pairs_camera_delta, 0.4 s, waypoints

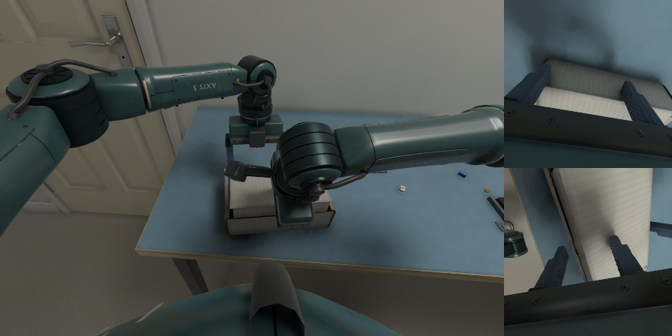R 55 70 453, -4 40 92, -7 -92 39, 60. L 7 -5 564, 0 81 59, 100 -5 7, 100. Base. Head 4 46. Camera 460, 0 -70 -72

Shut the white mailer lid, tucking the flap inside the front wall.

R: position x=+0 y=+15 z=+8 rotation rx=-8.2 ry=+0.7 rz=-0.6 grip=-1 | L: position x=+0 y=+0 z=+0 rotation rx=-0.1 ry=+0.0 rz=+0.0 | base forward=+0 left=+0 turn_left=+0.0
